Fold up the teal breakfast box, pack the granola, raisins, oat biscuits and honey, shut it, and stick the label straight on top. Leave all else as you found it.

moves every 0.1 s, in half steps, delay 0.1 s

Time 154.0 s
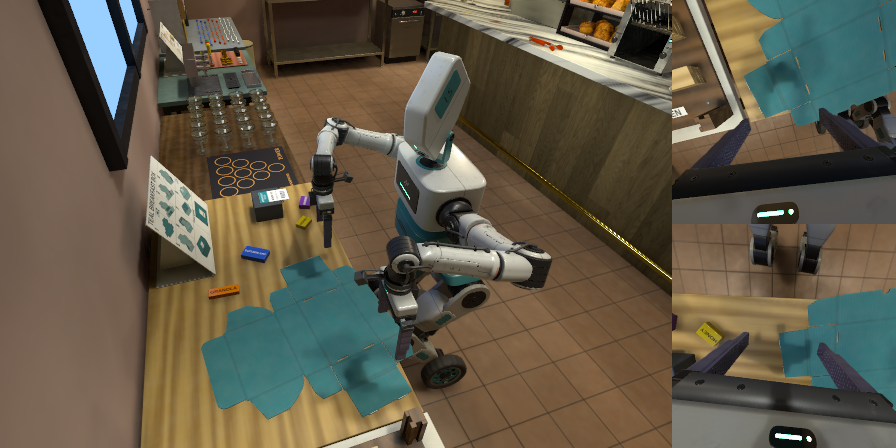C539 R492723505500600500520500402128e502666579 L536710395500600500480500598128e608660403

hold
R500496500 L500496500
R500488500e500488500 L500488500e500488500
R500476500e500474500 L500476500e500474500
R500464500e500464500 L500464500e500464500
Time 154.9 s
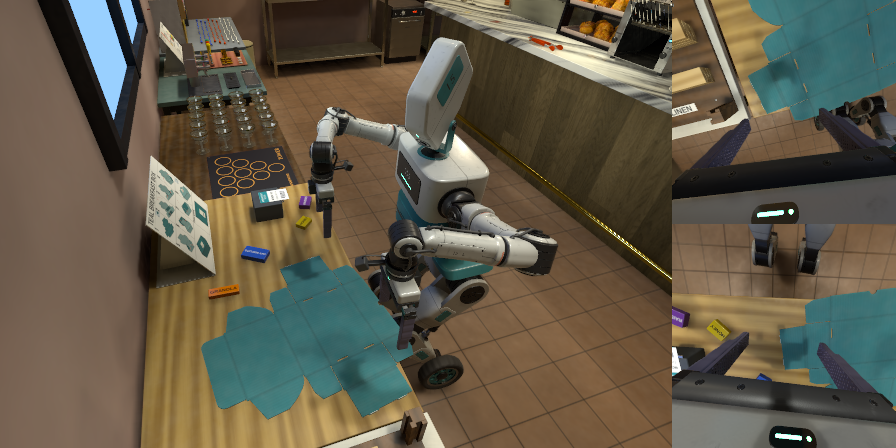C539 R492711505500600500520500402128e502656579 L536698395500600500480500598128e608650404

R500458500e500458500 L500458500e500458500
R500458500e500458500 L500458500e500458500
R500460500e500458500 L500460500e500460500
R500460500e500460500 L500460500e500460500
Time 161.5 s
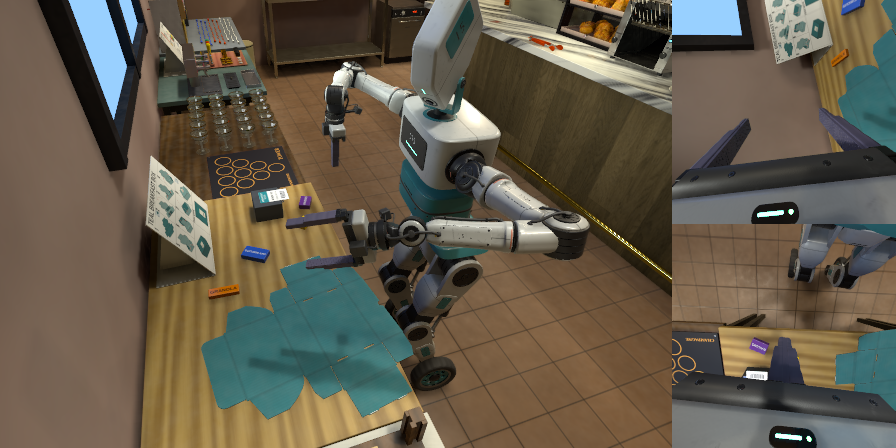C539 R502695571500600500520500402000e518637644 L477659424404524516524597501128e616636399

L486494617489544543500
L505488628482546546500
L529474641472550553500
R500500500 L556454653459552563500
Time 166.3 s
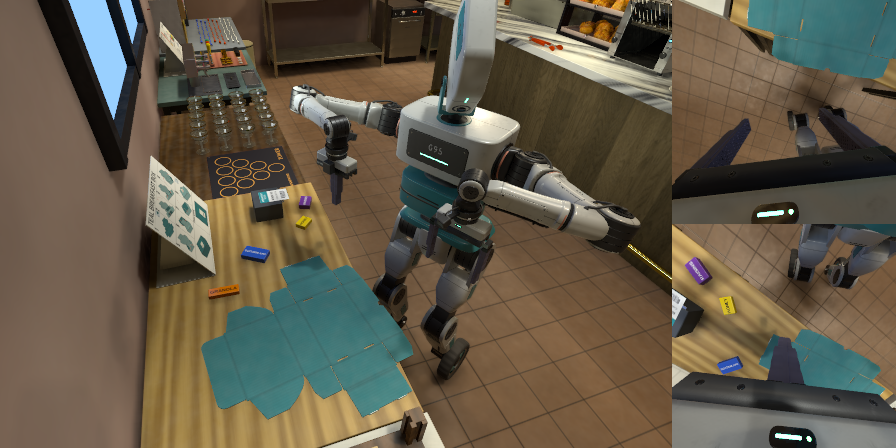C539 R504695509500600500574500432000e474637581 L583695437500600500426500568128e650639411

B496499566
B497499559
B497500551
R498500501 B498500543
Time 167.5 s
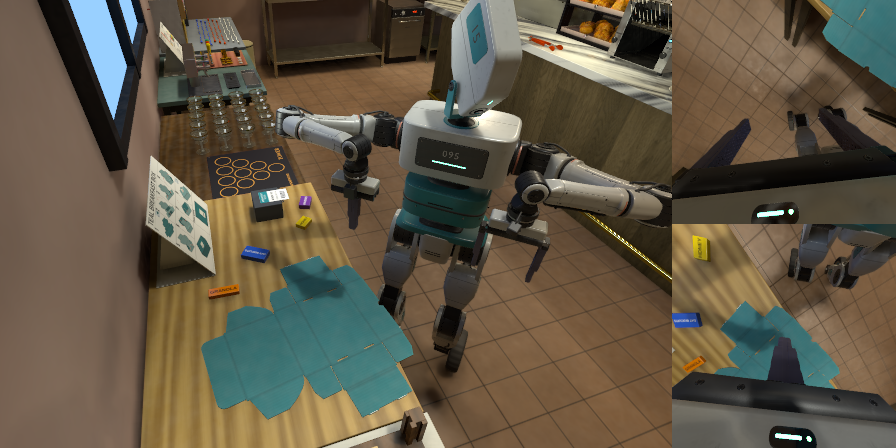C539 R514695478500600499590500457000e466637536 L611695431500600499410500543128e686639430

B553501504
B549501504
B539500504
B525500502
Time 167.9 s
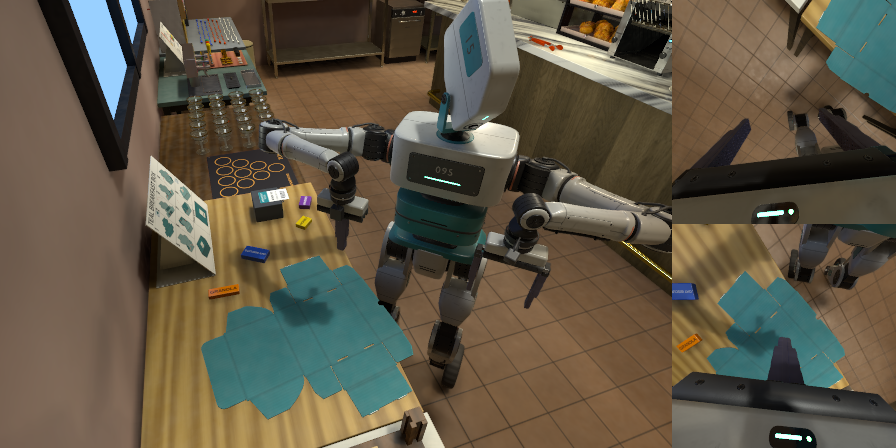C539 R506695455500600500591500458000e457637514 L603696410500600500409500542128e678639410

B509500501
hold
B499500500
B502500500
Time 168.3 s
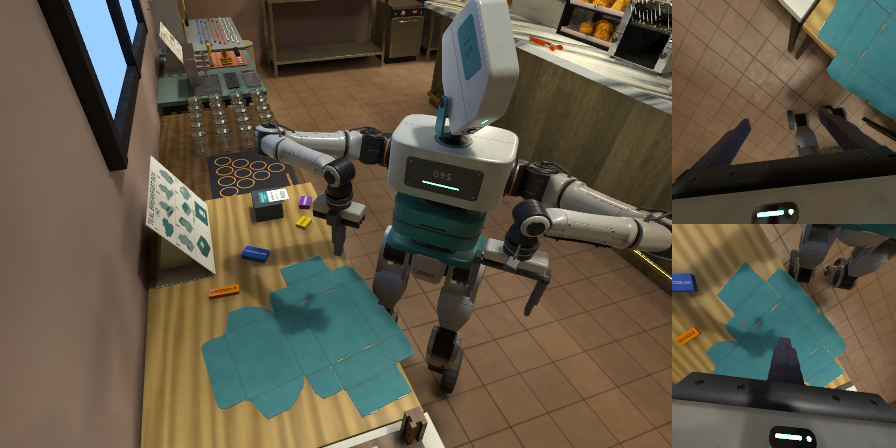C539 R504695452500600500591500458000e454637507 L602695407500600500409500542128e676639405

B504500500
B506500500
B506500500
B507500501
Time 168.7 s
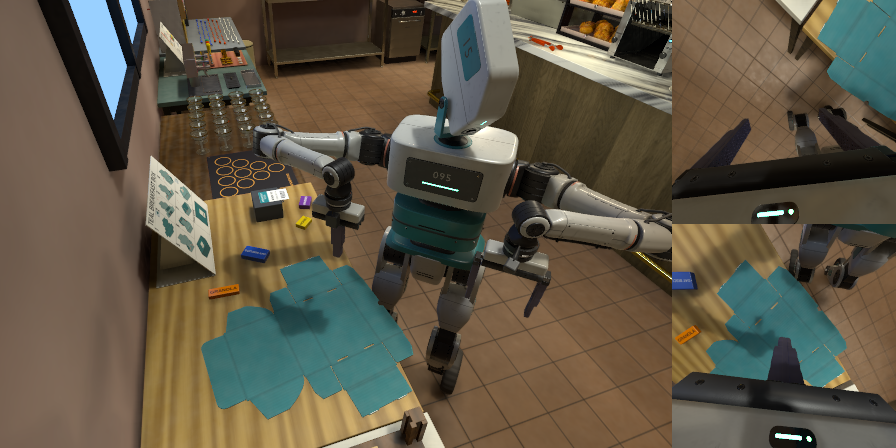C539 R503695450500600500591500458000e454637506 L601695405500600500409500542128e675639404

B508500501
B508500501
B508500500
B509500500
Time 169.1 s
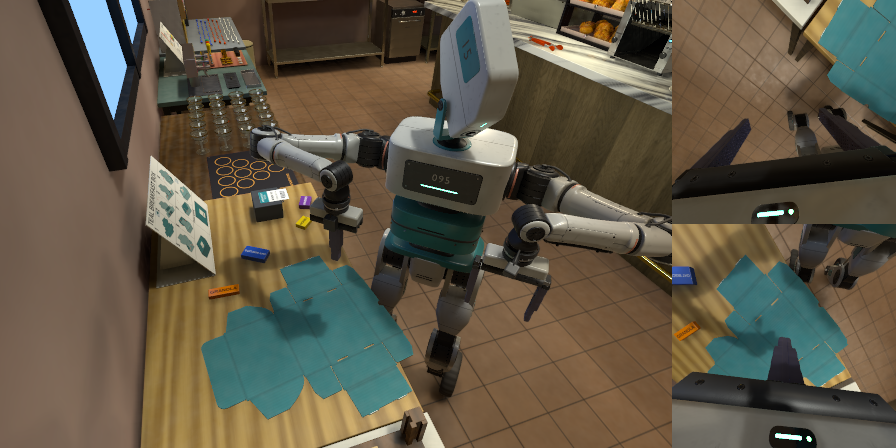C539 R502695447500600500591500459000e452637503 L600695402500600500409500542128e674639401

B510500501
B510500501
B510500501
B510500501
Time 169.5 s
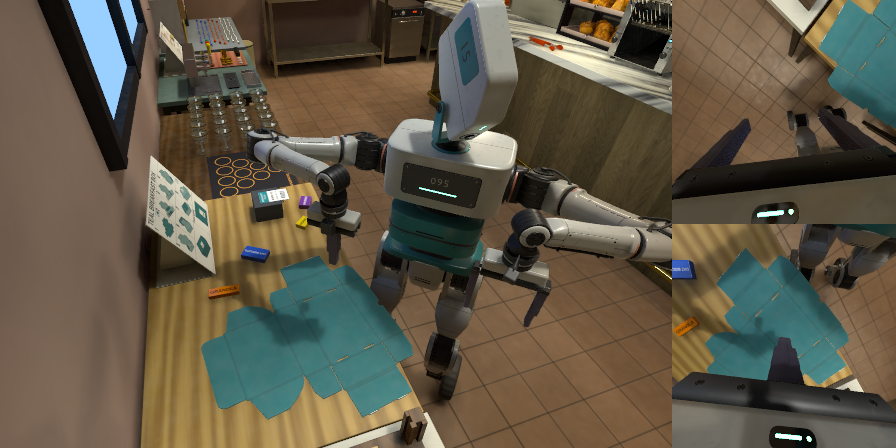C539 R500695443500600500591500459000e450637499 L598695398500600500409500541128e673639397

B511500501
B511500501
B510500501
B510500500
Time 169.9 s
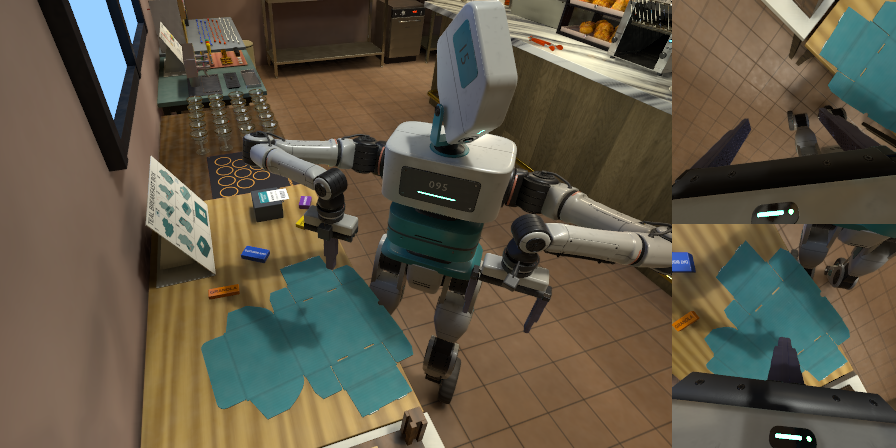C539 R499695438500600500591500459000e449637494 L597695394500600500409500541128e671639393

B510500500
B510500501
B509500501
B508500501
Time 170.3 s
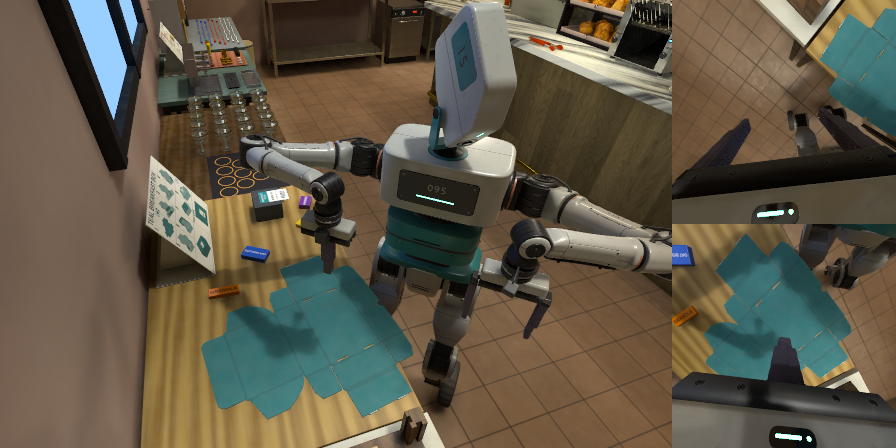C539 R497695434500600500591500459000e447637490 L595695390500600500409500541128e670639389

B507500501
B507500500
B506500500
B506500500
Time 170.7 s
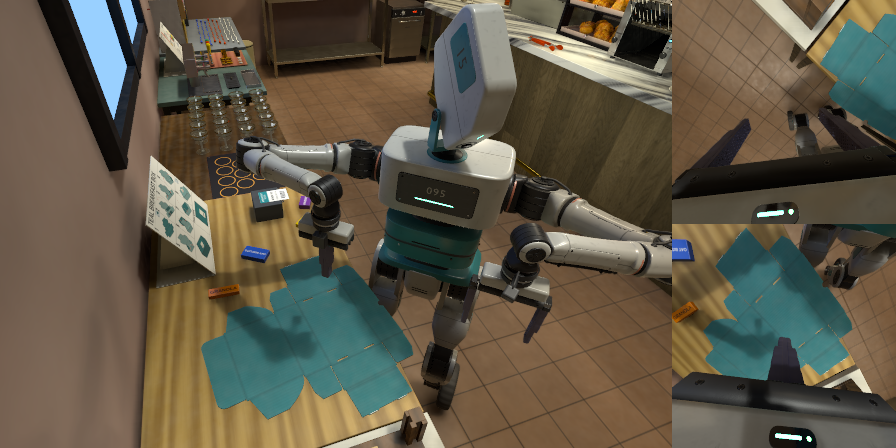C539 R496695431500600500591500459000e445637486 L594695387500600500409500541128e668639387

B505500501
hold
B502500500
hold
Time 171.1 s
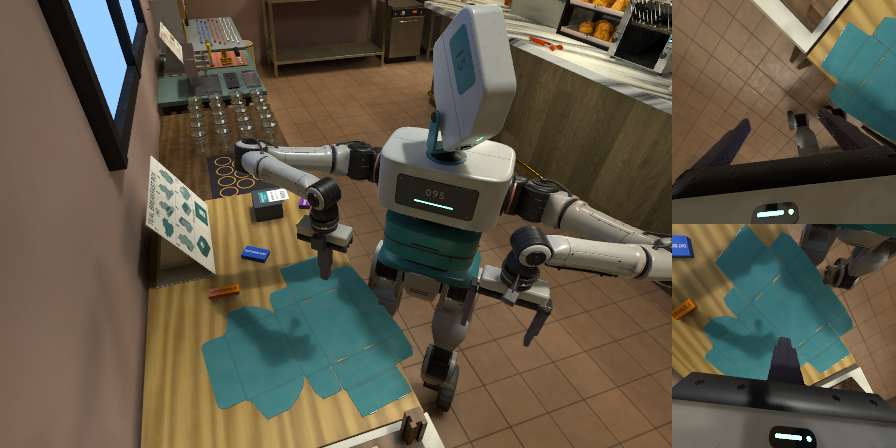C539 R495695429500600500591500460000e445637484 L593695386500600500409500541128e668639385

hold
hold
B501500500
B502500500
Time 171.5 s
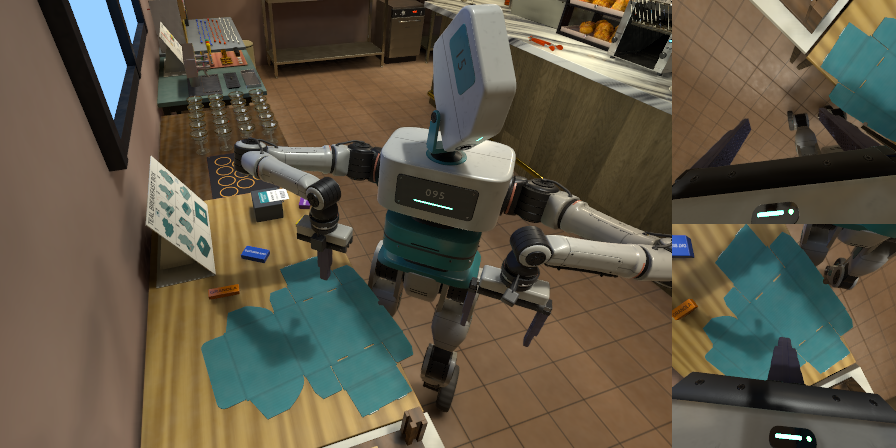C539 R495695429500600500591500459000e444637484 L593695385500600500409500541128e668639384

B503500501
B504500501
B504500500
B504500500
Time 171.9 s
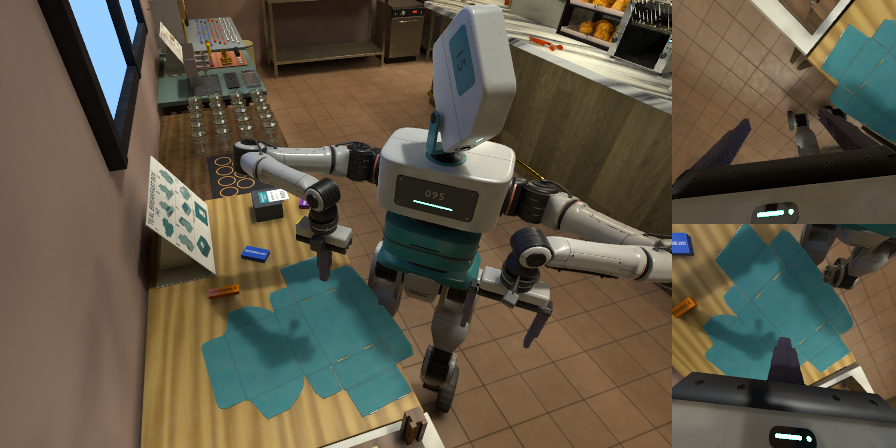C539 R494695428500600500591500460000e444637483 L593695384500600500409500541128e667639384

B505500500
B505500500
B505500500
B505500501
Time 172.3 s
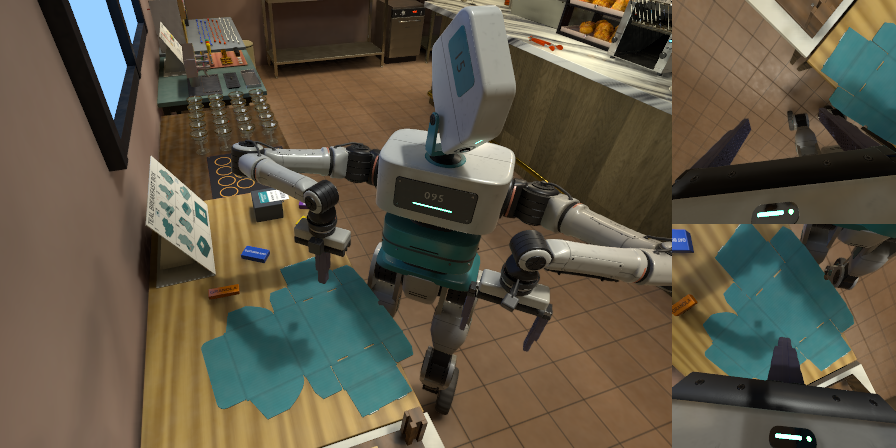C539 R494695426500600500591500460000e443637481 L592695382500600500409500541128e666639382

B505500501
B505500500
B505500500
B504500501
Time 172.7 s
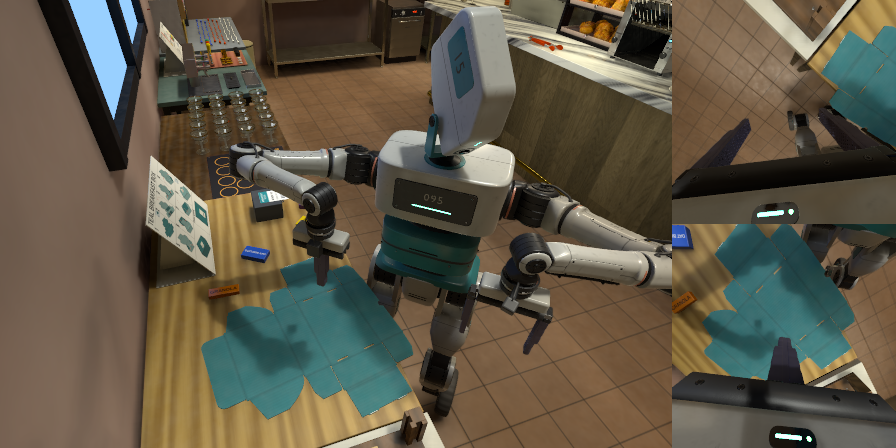C539 R493695424500600500592500460000e442637479 L591695380500600500409500540128e666639380

B504500501
B503500500
B503500500
hold
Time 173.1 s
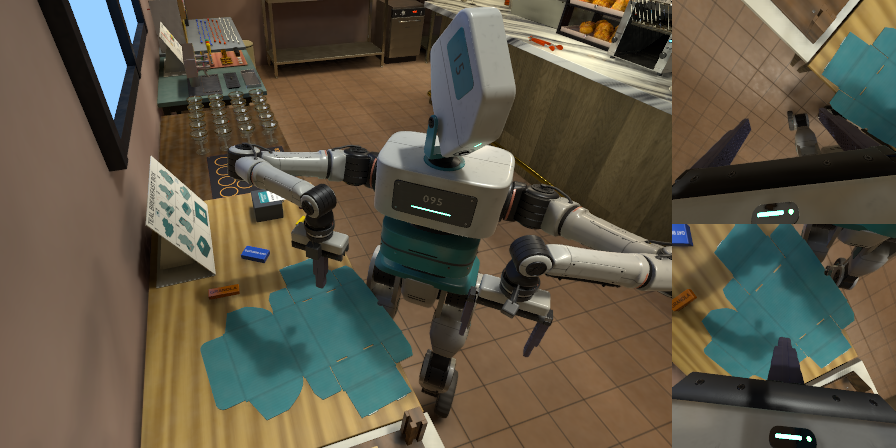C539 R492695422500600500592500460000e442637477 L591695379500600500409500540128e665639378

B502500500
hold
B500500497
B500500489
